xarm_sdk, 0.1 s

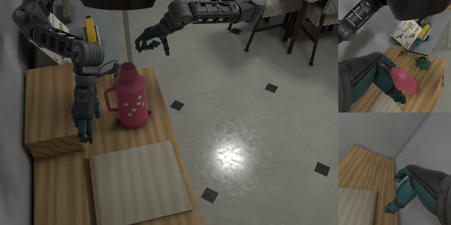R 718 2 430, 1 0 -100, 99 -13 1, 83, tips 15 -2 124, 24 96 125, 6 95 125, -10 41 66. L 290 163 383, 0 0 -100, 23 97 0, 93, tips 15 8 124, 23 -98 127, 6 -102 126, -10 -40 66. Base. Camera 1380 248 1263, -66 -1 -75, -2 100 0
right.set_servo_cartesian([718.3, 1.8, 429.9, 179.6, 0.0, 82.4])
right.set_gripper_position(731)
right.move_thumb(15.1, -2.0, 124.4)
right.move_index(23.5, 95.8, 125.5)
right.move_middle(6.3, 95.3, 125.2)
right.move_ring(-10.0, 40.5, 66.0)
left.set_servo_cartesian([290.4, 163.0, 382.7, -179.8, 0.3, 166.9])
left.set_gripper_position(820)
left.move_thumb(15.1, 7.9, 124.1)
left.move_index(23.3, -97.7, 126.7)
left.move_middle(6.3, -101.7, 125.7)
left.move_ring(-9.9, -40.1, 66.2)
base.move(0.0, 0.0, 0.0)

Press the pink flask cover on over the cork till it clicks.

finish()
